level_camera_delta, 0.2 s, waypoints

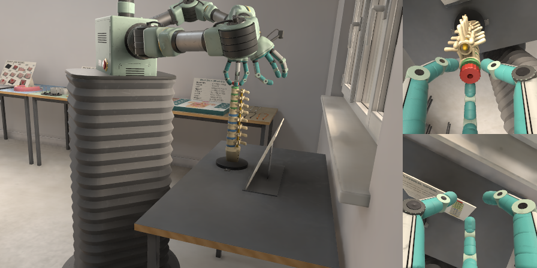R 272 87 1203, 60 80 -1, -29 20 -94, 44, tips 0 -30 146, 26 15 147, -26 15 146. L 159 142 1486, 0 100 0, -4 0 -100, 37, tips 0 26 146, 23 -13 146, -23 -13 147. Base. Camera 523, 1 25 97, 100 -5 0

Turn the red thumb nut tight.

R500500500500500500501t500500500i500500500m500500500 L500500500500500500498t500498500i498501500m503501499 B500500500
